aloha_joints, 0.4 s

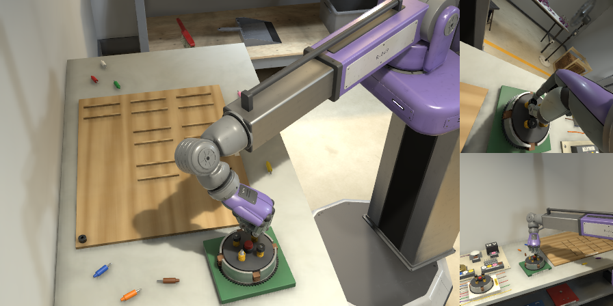R joints -17 86 220 30 -108 -123, 620 255 954, 0 0 -100, -81 59 0, 0, tips 15 36 122, 16 62 122, 7 32 71, -8 29 64, -17 31 57. Torso joints 705. Base. Camera 997 916 1847, -32 -67 -67, -90 43 0
[-0.292, 1.500, 0.220, 0.525, -1.885, -2.155, 0.00, 0.015, 0.036, 0.122, 0.016, 0.062, 0.122, 0.007, 0.032, 0.071, -0.008, 0.029, 0.064, -0.017, 0.031, 0.057, 0.705, 0.000, 0.000, 0.000]

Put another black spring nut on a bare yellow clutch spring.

[-0.242, 1.490, 0.154, 0.643, -1.524, -1.645, 0.00, 0.017, 0.052, 0.116, 0.019, 0.044, 0.117, 0.007, 0.032, 0.070, -0.008, 0.029, 0.063, -0.017, 0.031, 0.057, 0.705, 0.000, 0.000, 0.000]
